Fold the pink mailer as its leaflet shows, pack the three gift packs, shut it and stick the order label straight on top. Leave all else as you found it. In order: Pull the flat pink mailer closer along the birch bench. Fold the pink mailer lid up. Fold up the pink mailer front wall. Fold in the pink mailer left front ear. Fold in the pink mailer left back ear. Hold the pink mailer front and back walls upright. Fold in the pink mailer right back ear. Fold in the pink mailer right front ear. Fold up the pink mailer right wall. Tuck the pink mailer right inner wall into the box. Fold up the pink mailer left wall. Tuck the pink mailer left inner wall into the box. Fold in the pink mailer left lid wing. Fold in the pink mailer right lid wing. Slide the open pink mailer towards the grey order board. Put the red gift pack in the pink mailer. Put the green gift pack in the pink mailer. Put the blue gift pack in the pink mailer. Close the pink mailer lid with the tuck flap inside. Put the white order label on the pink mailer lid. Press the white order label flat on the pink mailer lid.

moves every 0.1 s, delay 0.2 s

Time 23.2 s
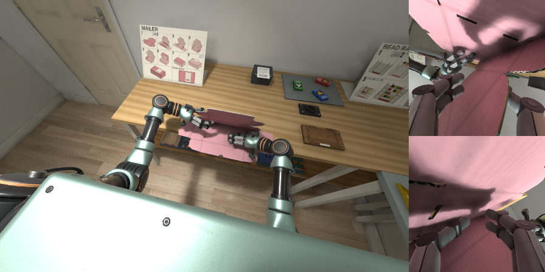C557 R539647347435549559424460450025t500479644i512522647m488522647e559628236 L509632356594533494501513599043t500531646i512471647m488471647e438623280 E513557

hold
Lt500496499
Lt500497499
L501500504498500501500t500498499
L504494516490500503500t500499500
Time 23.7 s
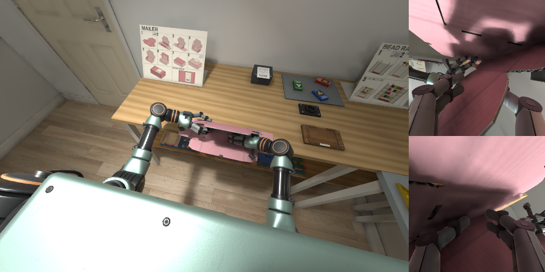C557 R539647347435549559424460450025t500479644i512522647m488522647e559628236 L508634353595531496502507600039t500528645i512471647m488471647e437623279 E513557

L507489530480500504500
L509488539474500504500t500501500
Rt500475504 L508491539473499503500t500502500
L506495536474497500500
L503499533475495498500t500502501
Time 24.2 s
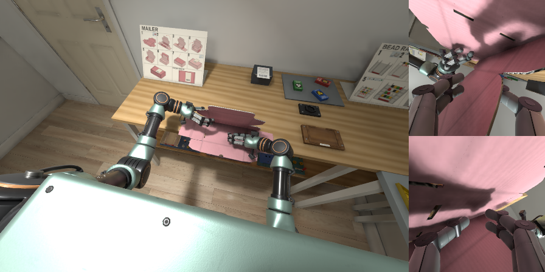C557 R538647347435549559424460450026t500479644i512522647m488522647e558628236 L510630365594533487501535594039t500527645i512471647m488471647e444614298 E513557

L496503530477493498500t500502501
L487506528480492499500
L479508527481491499500
R500513495t500475505 L466507519483490501500
R499506494494500500500 L452506508485489503500
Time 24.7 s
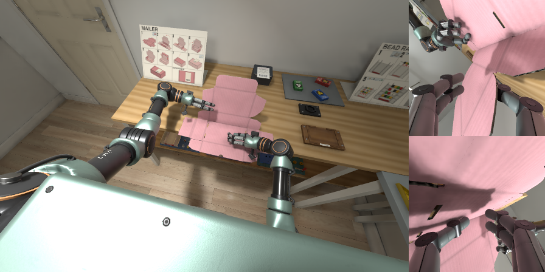C557 R538647347435549559424460450025t500479644i512522647m488522647e558628236 L508630381596523484495571570042t500530646i512471647m488471647e446597315 E513557

R499499494495501500500 L458505495488490504500
R500494494 L475502485490490505500
R502490495t500482502 L488501480490490505500
R502487496498501501500t500490501 L491501478490491504500
R500487499494503503500t500500499 L490501475489489505500
